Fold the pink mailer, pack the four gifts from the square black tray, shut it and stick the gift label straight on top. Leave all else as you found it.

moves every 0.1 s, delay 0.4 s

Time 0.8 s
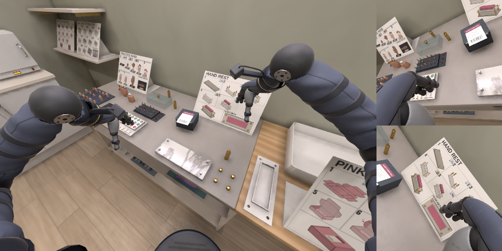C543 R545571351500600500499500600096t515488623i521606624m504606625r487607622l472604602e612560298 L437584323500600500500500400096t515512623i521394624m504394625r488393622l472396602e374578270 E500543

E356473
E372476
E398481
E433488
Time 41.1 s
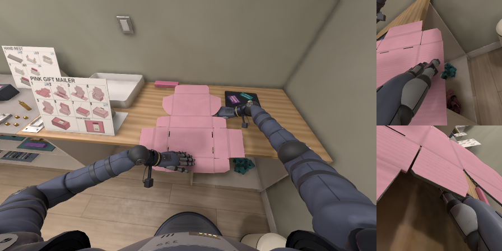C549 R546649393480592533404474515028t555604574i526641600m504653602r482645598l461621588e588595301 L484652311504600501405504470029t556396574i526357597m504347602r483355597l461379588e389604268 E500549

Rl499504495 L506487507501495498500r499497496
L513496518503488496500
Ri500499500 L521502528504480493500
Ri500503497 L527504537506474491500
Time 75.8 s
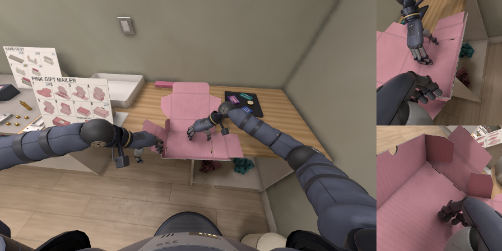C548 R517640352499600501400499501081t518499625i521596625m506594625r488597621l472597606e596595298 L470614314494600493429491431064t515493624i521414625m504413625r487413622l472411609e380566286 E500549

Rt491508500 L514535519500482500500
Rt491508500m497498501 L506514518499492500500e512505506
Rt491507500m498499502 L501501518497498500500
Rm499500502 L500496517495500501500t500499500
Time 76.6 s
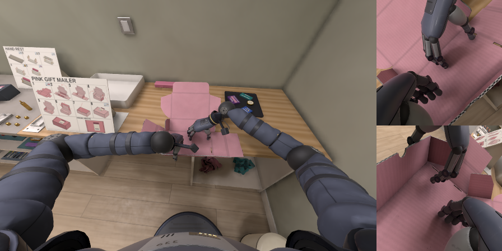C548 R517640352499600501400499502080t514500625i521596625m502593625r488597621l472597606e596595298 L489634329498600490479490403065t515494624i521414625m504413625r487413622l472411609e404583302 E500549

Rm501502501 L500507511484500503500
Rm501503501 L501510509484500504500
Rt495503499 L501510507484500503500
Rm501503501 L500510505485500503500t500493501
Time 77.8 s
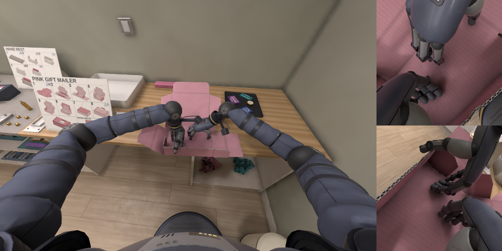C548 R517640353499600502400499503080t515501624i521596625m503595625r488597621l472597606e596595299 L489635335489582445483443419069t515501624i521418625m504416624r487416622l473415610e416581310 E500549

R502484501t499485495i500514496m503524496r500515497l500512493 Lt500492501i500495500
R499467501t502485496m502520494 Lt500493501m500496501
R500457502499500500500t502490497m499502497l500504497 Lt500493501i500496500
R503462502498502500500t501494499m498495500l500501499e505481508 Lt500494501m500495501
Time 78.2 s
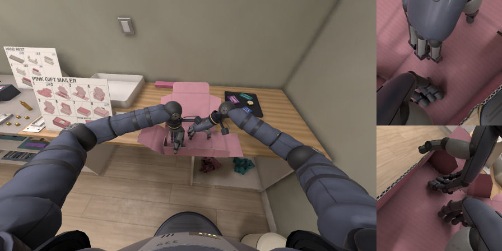C548 R518640353500600502400499503081t514501625i521599625m503596626r487599621l472598606e596594298 L489636334488581443483442420063t515499624i521422625m504419624r487419622l472418609e416581310 E500549

R507469503495506500500m498493501 Li500496501
R515475506488514502500 Lt500494501
R524479509482523503500 Lt500494501
R528483511479528504500 Li500495500
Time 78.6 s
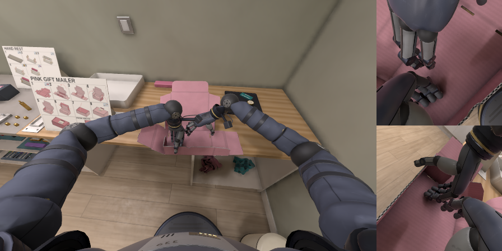C548 R518626351500600500400500502096t515484621i521611621m505617621r487612618l472609599e598588300 L489635334488581443483442420066t515500624i521420625m504418624r487419622l472418609e417581309 E500549

R528487510479529504500 Lt499494501
R528490509479529504500
R528492508480529504500
R526493507481530504500
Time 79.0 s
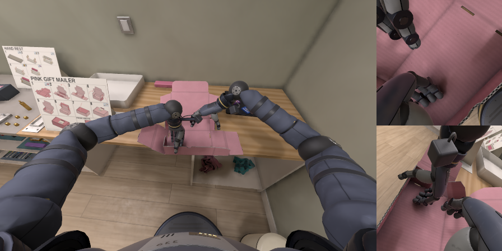C548 R525615353494598482404499527096t515482620i521611621m504612622r487612618l472609599e603584299 L489635334489581443483442420066t516501624i521421626m504418625r487419622l472418609e417581309 E500549

R524494507482531504500
R518498505486530503500e520495483 Lt500492501
R510505504490529503500e519497481
R500520505495527502500 Li500495500
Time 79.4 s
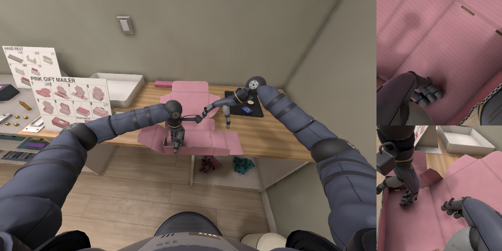C548 R536610355475588460424508565096t515482620i521611621m504612622r487612618l472609599e610582294 L489635334488581443483442420067t515502624i521421625m504419624r487419622l472418609e417581309 E500549

R492532506498523500500
R492530504499515500500 Lt500493501
R495522502499508500500 Lt500494501
R497514499498504499500
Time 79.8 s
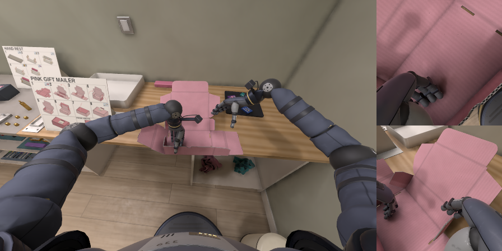C548 R542609357452579461458519589096t515482620i521611621m504612622r487612618l472609599e617582287 L489636334488581443483442420067t515501624i521421625m504418624r487419622l472418609e416581309 E500549

R497508496497503499500
R498502488497504500500
R498498480498504500500i499499500 Lt500492501
R497497475498504500500
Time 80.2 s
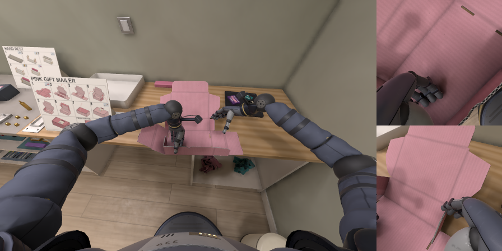C548 R539620358445578470476520595096t515482620i521611621m504612622r487612618l472609599e617585284 L489636334488581443483442420067t515501624i521421625m504419624r487419622l472418609e417581309 E500549

R496498474498505500500i498499500m502498501
R496502475498505500500
R496506477499506500500m502497501
R496509483501507500500
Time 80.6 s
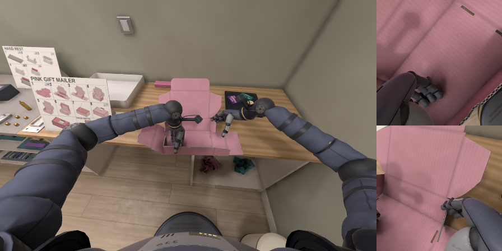C548 R538620352444577471482523596096t515482620i522611621m503613622r487612618l472609599e621584279 L489636334488581443483442420067t515502624i521421625m504419624r487419622l472418609e417581309 E500549

R495510489503507500500m501497500 Lt500493501
R494510493505508499500
R494511495508510499500
R494512496513512498500i498500500
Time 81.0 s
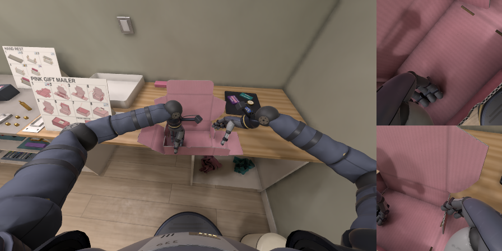C548 R537621341442577475491524597096t515482620i521611621m504613622r487612618l472609599e625584273 L489636334488581443483442420067t515502624i521421625m504419624r487419622l472418609e417581309 E500549

R493514497515512497500m501498501
R495514499511509498500i496499501
R497514501505505499500e496511495
R499515502501502500500m501499501
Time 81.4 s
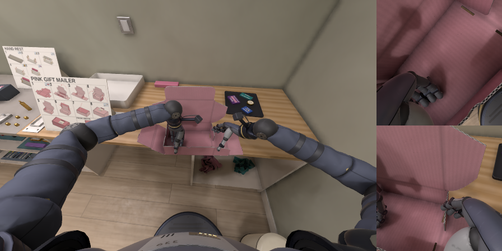C548 R534625339440580492505513599096t515483620i523611621m504611622r487612618l472609599e626588268 L489636334488581443483442420067t515501624i521421625m504418624r487419622l472418609e417581309 E500549

R500515502i494498500
R501513502i493499499
Rm503495501
Ri493503498
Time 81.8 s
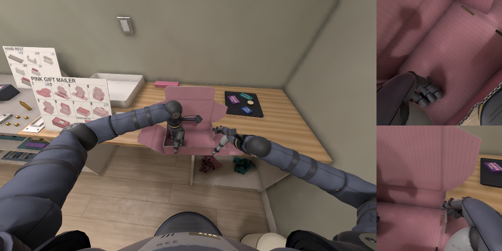C548 R532629339442581512516497599096t515483620i524611622m503612622r487612618l472609599e624593265 L489636335488581443483442420067t515501624i521420625m504418624r487419622l472418609e417581309 E500549

Ri493504498m504493502 Lt500493501
Ri493504498m504492503
Rt500504502i497499501m503491504r500496503l500496503 L498501500
R499506504i498499501m502492503 L498486500
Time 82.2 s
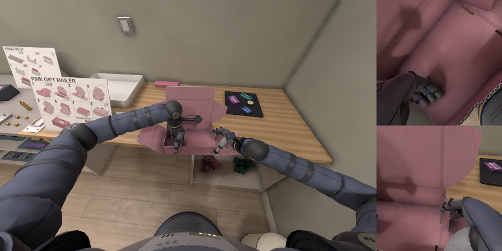C548 R533631339442581513516496599096t515483620i523607622m502616621r487612618l472609599e624594264 L489636335488582443483442420067t515501624i521420625m504418624r487419622l472418609e417581309 E500549

R499506504i498499501m502492503r500496502 L499468501t500493500i500499500m500498500e497483505
R499505504t500507502i498500500m502494501r500495501l500496502 L500455500t499496500i500497500m500499500r500493500l501495500e498476507
Rt500514503i497496501m502493502 L500453500500501500500t499498500
R501505502t501518504i497494502m502492502 L498458501501503499500r500495500
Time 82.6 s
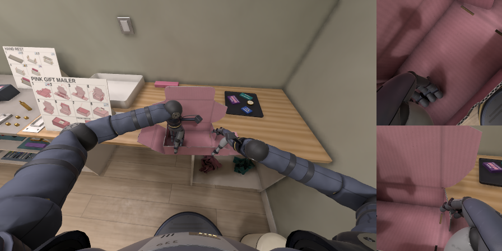C548 R533631339442581513516496599096t515484621i523607623m502615622r487611620l472608600e624594264 L489635334488581443483441421067t516498625i521417625m504415625r487419622l472418609e416580309 E500549

Rt501516503i497494502m502491502 L493462502505508498500l500499500
Rt500507501i498498500m502493501 L485463503511516495500l499498500
Rt500506502i498496501m501489503r500494500l501497502 L477466503516523493500
Rt499501501i498499501r500492500l501495503 L472471504518527491500
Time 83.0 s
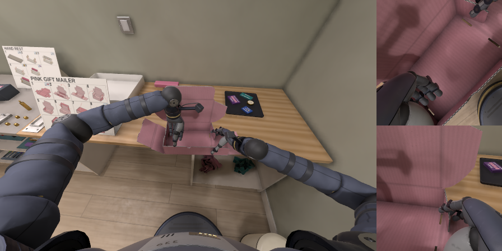C549 R532631339442580512516496599096t515493624i523604625m502613622r488605621l472603603e624594264 L489616334488581443482442421064t515493625i521414625m504414625r487413622l473413609e415570312 E500549

Rt500499500i498500500m501491502 L468478505519528489500
Rt500499499i498502499m502494501 L465487507518528487500
Rt500498499 L463495509516529486500
L460501511514529485500
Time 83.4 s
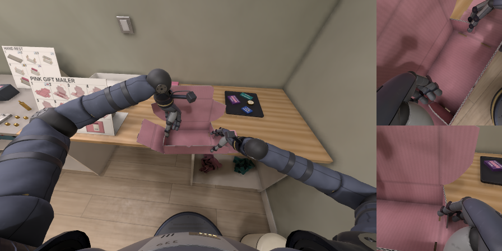C549 R533631339442581511516498599089t515499626i523598626m502609624r488602622l472601604e624594264 L481601335482591463457459419064t515493625i521414625m504414625r487413622l472411609e402564306 E500549

Rt500498500i499506498 L459505512513529484500
Rt500498500 L458508514512528484500
L458510516512528483500e485517469
L457512517512527483500e498527483
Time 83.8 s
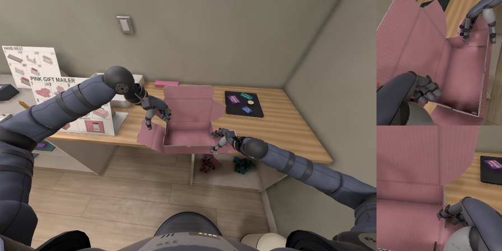C549 R533631339442581511516498599089t515497625i522595627m503606624r488597621l473598606e624594264 L467596340492600494421490439064t515493625i521414625m504413625r487413622l472411609e382568288 E500549

L457515516512526484500e505529492
L461519514510522485500
L467523511508517487500
Rt500501500 L475529506504510491500
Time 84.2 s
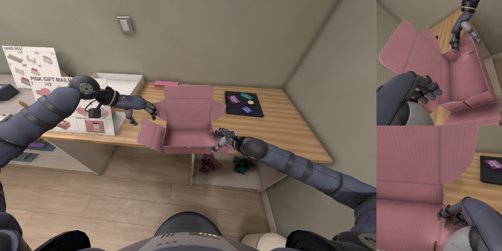C549 R533631339442581511516498599093t515493625i522595627m503606624r488597621l473598606e624594264 L450599347519598511405521477064t515493625i521414625m504413625r487413622l472411609e375575274 E500549

L483535502501504494500
L488540500500501496500
L492539500499501496500
L500531500499501496500
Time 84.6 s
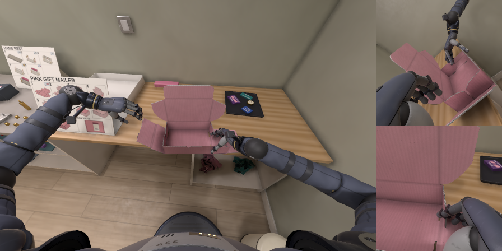C549 R533631339442581511516498599093t515493625i522595627m503606624r488597621l473598606e624594264 L436605352541590516409540506064t515493625i521414625m504413625r487413622l472411609e378582274 E500549

L510521500500502495500
L524513500500502492500e510511504
L533507500500502490500
L535502500499503487500
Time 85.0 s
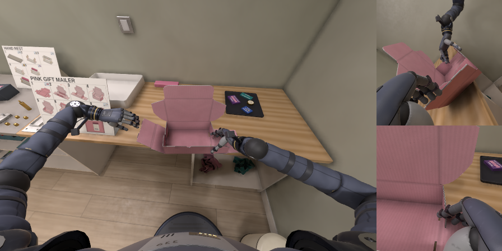C549 R533631339442581511516498599092t515493624i522595627m503606624r488597621l473598606e624594264 L430623352550586514413549510064t515493625i521414625m504413625r487413622l472411609e382591274 E500549

L533496501499503484500
Rm503496501 L531492501499503483500
L532493500500503484500
L535495500500503486500
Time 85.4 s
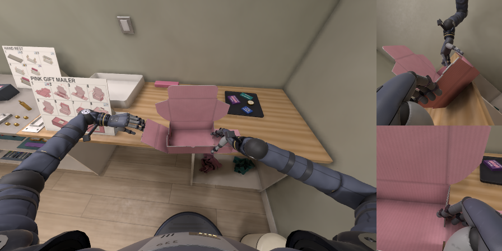C549 R533632339442581511516498599093t515493624i523596627m501606624r488597621l473598606e624594264 L440627352561578513421560512064t515493625i521414625m504414625r487413622l472411609e388597276 E500549

L535496501500502490500e517512505
L532495500e509506503
L527493499500499501500
L525494499500499503500
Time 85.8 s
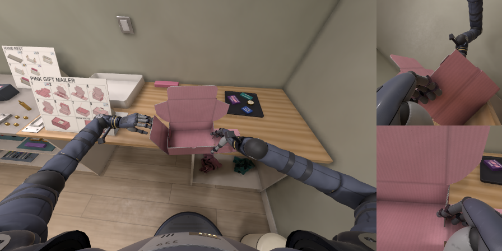C549 R533632339442581511516498599093t515493624i523596627m501606624r488597621l473598606e624594264 L455623352579561509438577515064t515493625i521414625m504414625r487413622l472411609e396604279 E500549

L523497499500499505500m499499500
L522498500500499506500
L520500500500499507500i500498500
R499502500 L517503499500498508500
